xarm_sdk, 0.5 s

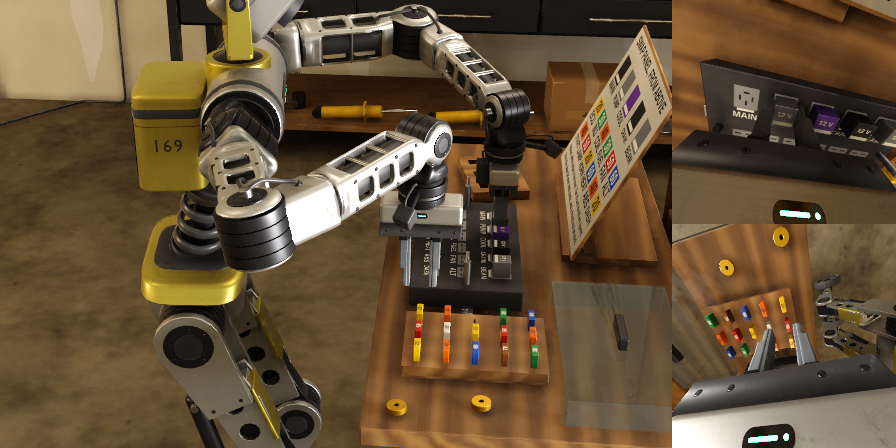R 302 -327 149, 0 0 -100, -99 13 -1, 26. L 476 25 53, 0 0 -100, -13 -99 0, 27. Base. Camera 160 -1653 913, 2 89 -46, 100 -2 0
right.set_servo_cartesian([302.4, -327.5, 148.7, -179.7, -0.2, -97.4])
right.set_gripper_position(202)
left.set_servo_cartesian([476.5, 24.9, 52.7, -179.9, -0.1, -7.4])
left.set_gripper_position(206)
base.move(0.0, 0.0, 0.0)

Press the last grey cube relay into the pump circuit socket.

right.set_servo_cartesian([303.5, -327.7, 148.2, -179.8, -0.2, -97.4])
left.set_gripper_position(299)
